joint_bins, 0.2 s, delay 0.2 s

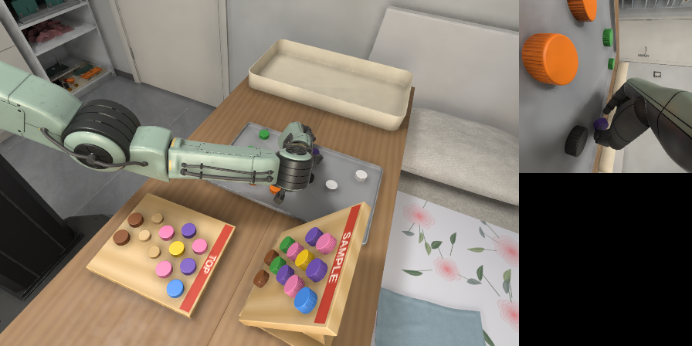R joints -22 52 34 64 -74 -153, 713 475 26, 48 66 -58, -80 60 3, 24, tips 19 26 149, 20 86 150, 8 52 89, -13 48 79. Torso joints 492. Base. Camera 768 -104 574, -21 61 -76, 92 39 5

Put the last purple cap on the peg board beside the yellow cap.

127 126 134 127 127 132 51 128 128 128 128 128 128 128 128 128 128 128 128 128 128 128 128
